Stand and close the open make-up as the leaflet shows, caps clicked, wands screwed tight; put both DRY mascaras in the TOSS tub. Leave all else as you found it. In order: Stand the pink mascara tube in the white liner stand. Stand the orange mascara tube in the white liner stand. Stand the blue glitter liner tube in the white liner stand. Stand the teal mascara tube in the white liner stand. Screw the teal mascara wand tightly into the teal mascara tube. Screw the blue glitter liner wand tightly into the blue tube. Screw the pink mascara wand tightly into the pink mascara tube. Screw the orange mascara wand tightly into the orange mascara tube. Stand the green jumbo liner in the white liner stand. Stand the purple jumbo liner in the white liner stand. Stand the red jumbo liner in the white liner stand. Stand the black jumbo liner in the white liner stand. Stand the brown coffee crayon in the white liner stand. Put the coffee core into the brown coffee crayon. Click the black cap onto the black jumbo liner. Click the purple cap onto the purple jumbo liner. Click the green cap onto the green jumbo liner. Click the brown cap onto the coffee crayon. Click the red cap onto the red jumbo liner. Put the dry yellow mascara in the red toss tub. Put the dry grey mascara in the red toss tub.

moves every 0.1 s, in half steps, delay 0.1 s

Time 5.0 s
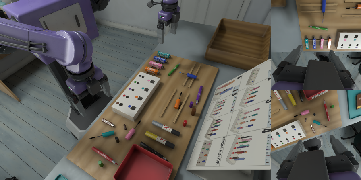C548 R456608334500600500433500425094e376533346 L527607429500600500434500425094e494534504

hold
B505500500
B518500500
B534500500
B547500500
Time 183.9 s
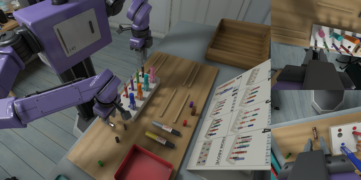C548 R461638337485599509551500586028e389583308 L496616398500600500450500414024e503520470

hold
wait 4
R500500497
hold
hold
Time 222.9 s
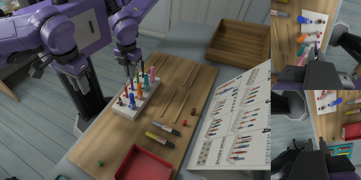C548 R446598341500600500586500449025e366543318 L484618377500600500414500550012e523548450

L500504500
L500510500
L500514500
L500514500
hold
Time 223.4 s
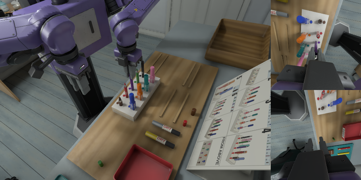C548 R446598341500600500586500449025e366543318 L484619377500600500414500550012e523549449

hold
hold
hold
L500500500500500500513
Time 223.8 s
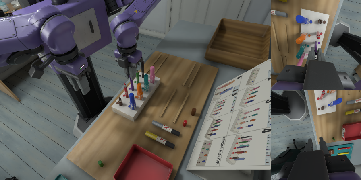C548 R446598342500600500586500449025e366543318 L484620377500600500414500550012e523549449

hold
hold
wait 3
R505516480500506500500 L501470501
R509534459500512500500 L506442508e496478521
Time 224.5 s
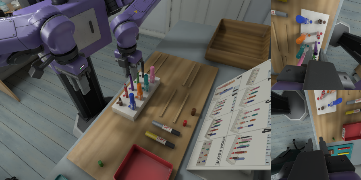C548 R446599341500600500586500449025e366543318 L484620377500600500414500550025e523549449

R515558432500520500500 L533430537e507480559
R520574412500526500500 L564438569e519492599
R524584399500530500500 L590450597e525504631
R527588396500532500500 L603458612e522516645
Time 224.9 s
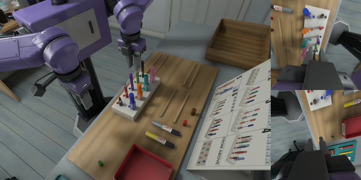C548 R450610328499600500579501438025e367548315 L492609385500600499414501550025e525546463

R526590392499534499500 L606464618e512526650
R524592390499534499500 L605466619e502536646
R524592390499532499500 L605468619e492542639
R524588396499530499500 L602468616e485546626
